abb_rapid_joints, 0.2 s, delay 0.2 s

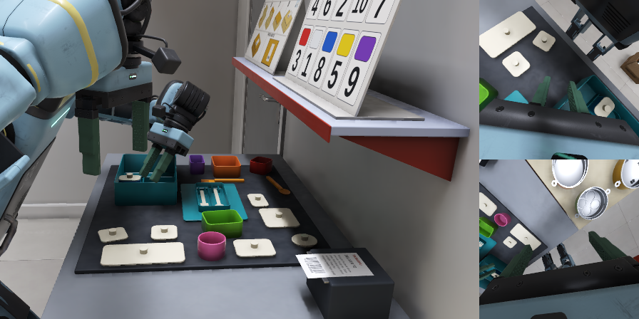R joints 157 73 -86 126 127 -115 89, 311 -332 1139, -1 0 -100, -45 -90 1, 110. L joints 94 39 -61 118 113 -95 -63, 340 95 956, -47 -36 -81, -60 80 -1, 34. Torso joints 391. Base. Camera 375 -954 1330, 16 94 -30, 99 -15 5
T_ROB_R: MoveAbsJ [157.3,72.6,-86.2,126.3,126.7,-115.0,88.9], vmax, fine, tool0;
T_ROB_R: g_MoveTo 110.0;
T_ROB_L: MoveAbsJ [94.5,38.7,-61.4,118.3,113.3,-94.7,-62.9], vmax, fine, tool0;
T_ROB_L: g_MoveTo 34.2;
Set_torso [390.6];
Set_base [0.0,0.0,0.0];

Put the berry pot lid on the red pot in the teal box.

T_ROB_R: MoveAbsJ [157.2,72.8,-86.3,126.5,126.6,-114.8,88.8], vmax, fine, tool0;
T_ROB_L: MoveAbsJ [97.6,15.1,-68.9,92.9,107.7,-101.7,-80.6], vmax, fine, tool0;
Set_torso [391.8];
Set_base [0.1,0.0,0.0];
